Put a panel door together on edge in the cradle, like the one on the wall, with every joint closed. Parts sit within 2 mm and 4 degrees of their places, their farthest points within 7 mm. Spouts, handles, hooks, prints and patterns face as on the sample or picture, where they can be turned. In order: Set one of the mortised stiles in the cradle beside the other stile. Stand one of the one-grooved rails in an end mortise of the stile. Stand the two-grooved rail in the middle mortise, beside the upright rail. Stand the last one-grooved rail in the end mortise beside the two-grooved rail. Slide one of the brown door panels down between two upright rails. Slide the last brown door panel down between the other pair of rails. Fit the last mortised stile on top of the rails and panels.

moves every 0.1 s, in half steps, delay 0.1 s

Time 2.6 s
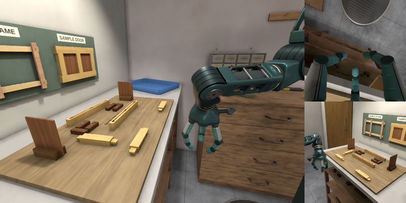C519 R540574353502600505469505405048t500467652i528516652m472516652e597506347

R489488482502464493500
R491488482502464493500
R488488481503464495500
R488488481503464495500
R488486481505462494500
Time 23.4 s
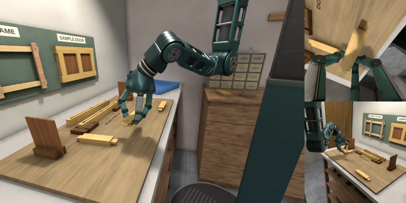C519 R484550358480598491589514457018t500463653i505503650m493504652e568509390

R475486542486524527500i487489490m516486488
R475486542486524527500i487489490m516486488
R477486543486524527500i487489490m516485488
R477486543485524526500i488488490m516485488
R477486543487524524500i488488490m516485488
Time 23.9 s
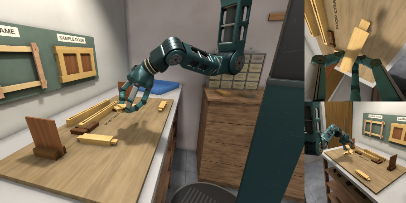C519 R477546370454588486571527435018t500463652i505503650m493504652e576509393

R475486545487526524500i488488490m515485488
R475488545485526526500i488488490m515485488
R475488545486524527500i488488490m515485488
R475488545486524527500i488488490m515485488
R476486546485524526500t500523492i488488490m515485488
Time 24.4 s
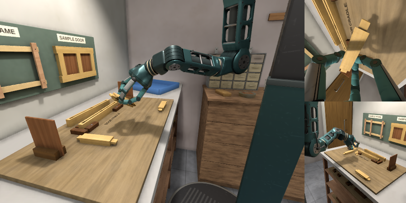C519 R470542381434574488550531419018t500463652i505503650m493504652e580508393

R476486546485524526500i488488490m515485488
R476486546484524527500i488488490m515485488
R476486546484522527500i489488490m514485488
R476486549484522527500i489488490m514485488
R476484549484522527500i489488491m514485488
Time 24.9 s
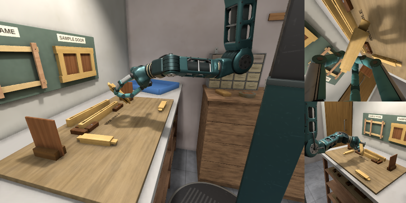C519 R462538395415552495521526406018t500463653i505503650m493504652e580508391

R478486548484522527500i489488491m514485489
R478486548484522527500i489488491m514485489
R476486549484522527500i489488491m514485489
R476486549484522527500i489488491m514485489
R477490551484522527500i489488491m514485489
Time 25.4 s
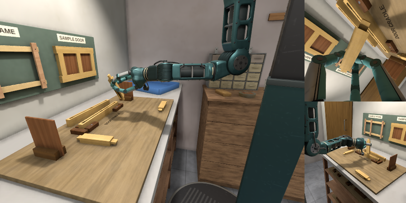C519 R456533409405529507496513401018t500463652i505503650m493504652e575509389

R477490551484522527500i489488491m514485489
R476492549484522527500i490488491m513485489
R478498548484522527500i490488491m513485489
R479512544485520526500i490488491m513485489
R483524538488516523500i490488491m513485489
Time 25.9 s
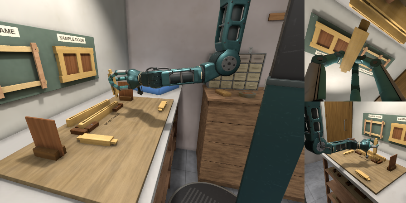C519 R450531421403509522478496403018t500463652i505503650m493504652e566509389

R489532525493510514500i490488491m513485489
R496532508i490488491m513484489
R500520500i490488491m513484489
R502506499i490488492m513484490
Ri490488492m512484490
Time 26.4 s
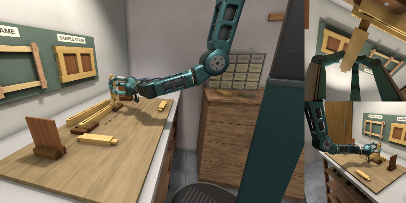C519 R448538427404499529471488405018t500463652i505503650m493504652e558509390

Ri491488492m512484490
Ri491488491m512484489
R500504500500500503500i491488491m512484489
R502506499501500504500i491488491m512484489
R500508500i491488492m512484490
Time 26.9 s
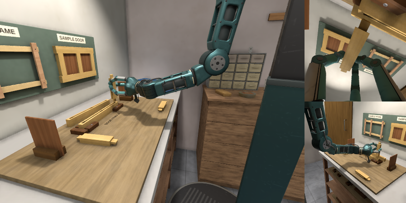C519 R448538427404499529471488405018t500463652i505503650m493504653e558509390

R500508500i491488492m512484489
R500510500i491488492m512484489
R500512500i491487492m512484489
R500516500i491487492m512484489
R501520502i492487492m512484489
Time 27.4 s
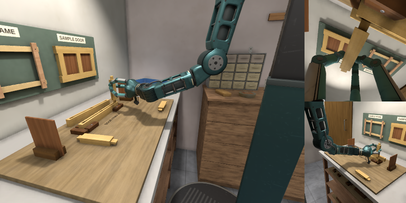C519 R448540427404497529471488405018t500463652i505503650m492504653e556508390

Rt500523491i492488492m512484489
Ri492488493m512484490
R503518500i492487493m512484490
Ri492487493m512484490
Ri493487493m512484490
R504510502i493487493m512484490
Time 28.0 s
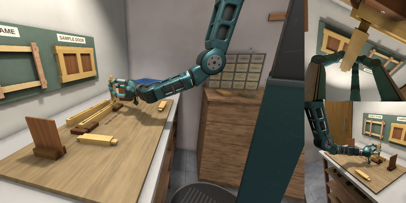C519 R447540427404496529471488405018t500463652i505503650m492504653e554508390

R503502500i493487493m512484490
R503494500i493487493m512484490
R502490499i492487492m512485490
R500490500i492487492m511485490
Ri492487492m511485490
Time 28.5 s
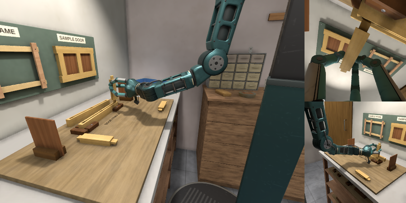C519 R448539427404498529471488405018t500463652i505503650m493504652e557509390

Rt500523492i492487492m511485490
Ri492486492m511485490
Ri492486492m511485490
R501500502503498503500i493486492m511485490
R501502502504496505500i493486492m511485490
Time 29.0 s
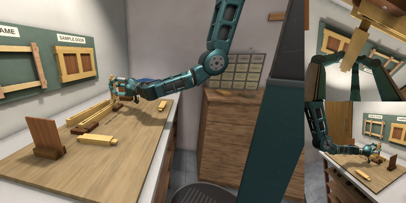C519 R448539427404497529471488405018t500463652i505503650m493504652e557509390

R501504502i493486492m511485490
R501506502501500502500i493486492m511485490
R500506500i493486492m511485490
R499508498i493486492m511485490
R500510500i493486492m511485490
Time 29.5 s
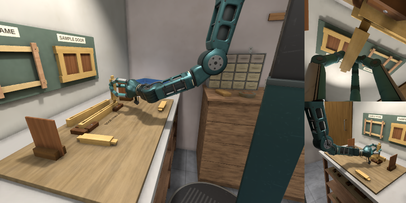C519 R448540427404495528473489404018t500463652i505503650m493504652e556508390

R500510500i493486492m511485490
R503512500i493486492m511485490
R503514500i493486492m511485490
R501514502i493486492m511485490
Ri493486492m511485490
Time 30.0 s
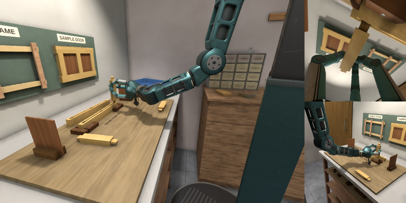C519 R448541427404494528473489404018t500463652i505503650m493504652e554508390

Ri493486492m511485490
Ri493486492m511485490
Rt500518494i495489494m510491493
R501510502t500506499i498496499m503496498
R500506500499500498500t500499500i501500500m499500500
R500504500t500499500i501501500
R500502500498500501500t500499500i502501500m499501500
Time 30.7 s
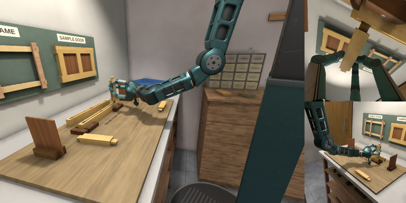C519 R448541427404494528473489404021t500461652i506503650m491505653e554508390

R501500502500500500500t500499500i503501500m498501500
R501500502503500497500t500495499i508504500m494504499
R503500503503500497500t500488500i521512501m482510499
R503502503503500497500i524514502m478513499
R500502503505498496500t500495500m482511500
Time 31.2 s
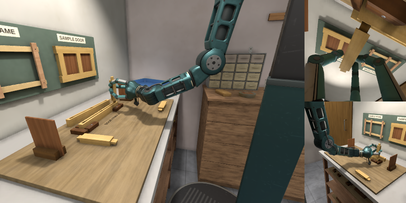C519 R448541427404494528473491404044t500452652i518511651m481511652e555508390

R500502503505498496500t500501500
R501500502505500496500t500504500
R501500502503500495500t500504500
R501500502502498496500t500505500
R500502503503498497500t500505500
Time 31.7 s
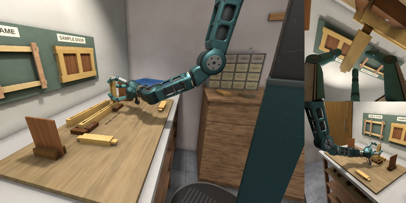C519 R448541428404497527474496404065t500452652i532519652m467519652e555508390

R500502503505500496500t500505500
R500500503505500496500t500504500
R501500502t500504500
R501500502502500499500t500504500
R501500502
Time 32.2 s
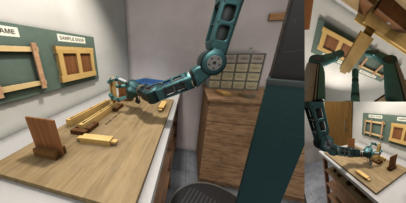C519 R448542428403499526474499403061t500460652i532519652m467519652e556508390

R501500502
R500500503
R500500503
R500500503
R501500502
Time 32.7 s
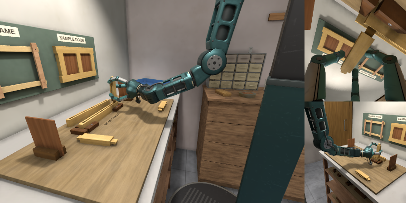C519 R448542429403499526474500403059t500462652i532519652m467519652e556508390

hold
R500498500
R500484500
R500466500
R500446500
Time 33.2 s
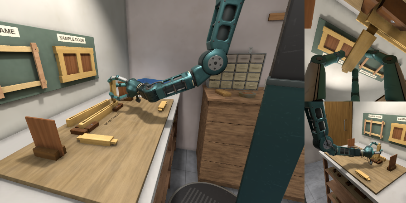C519 R448538429403499526474500403059t500462652i532519652m467519652e558509390

R502434499
R500436497
R496448493
R486466480
R480484470
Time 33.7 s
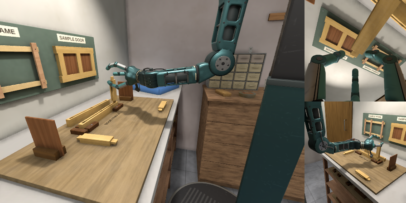C519 R448524428403500526474500403059t500462652i532519652m467519652e563509390

R478496468
R482504473
R491506484
hold
hold
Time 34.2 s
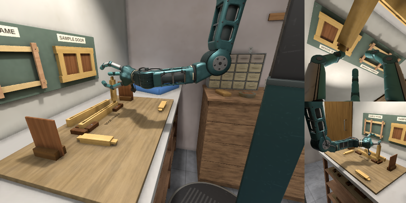C519 R444524421403499526474500403059t500462652i532519652m467519652e559509389

hold
hold
R500508503
R498516504502500499500
R500524503
R500528500
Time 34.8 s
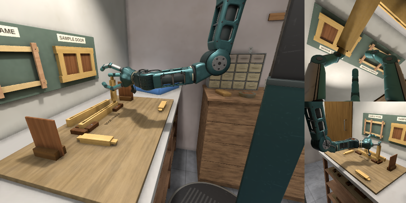C519 R443526422403499526474501403059t500462652i532519652m467519652e558509389

R503538500
R503546500
R501552502t500501500
R501558502
R501552502490498495500
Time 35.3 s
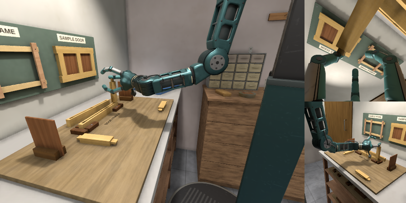C519 R444530422403497526474504404060t500461653i532519652m467519652e555508389

Rt500502500
hold
hold
hold
R501522502
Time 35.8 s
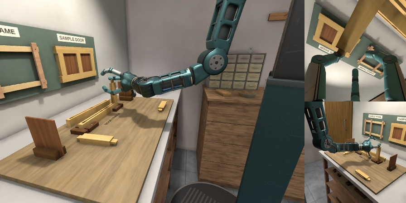C519 R444530422403497526474504403059t500462653i532519652m467519652e555508389

R504504502t500502499i499500500m501499500
R505482503486502502500
R510462505482506510500
R519458507477512517500
R528470508476516521500
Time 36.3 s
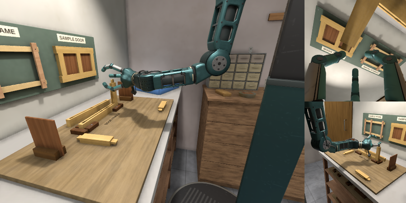C519 R446524423405496530470492405057t500464652i532518652m468519652e560509389

R528486508474516522500
R523498509474516522500
R523504512474518522500
R525508511475518524500
R526508509475518524500
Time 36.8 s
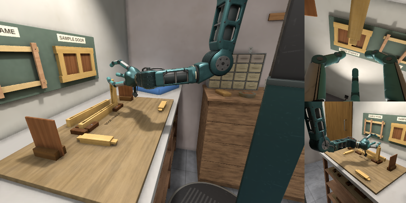C519 R452523426412487545461465415057t500464652i532518652m468518652e561509389

R525508508475518524500
R525508508474520522500
R523508509476520521500
R522508508477518522500
R522510508477518522500
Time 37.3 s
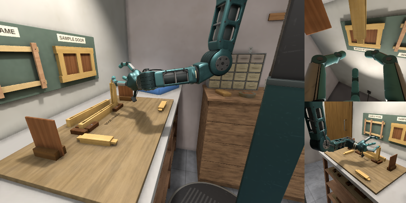C519 R460525429425482564458439433057t500464652i532518652m468518652e559509388

R524510506477518522500
R524510506477520522500
R523510509477520522500
R522510508477520522500
R522510508477520522500
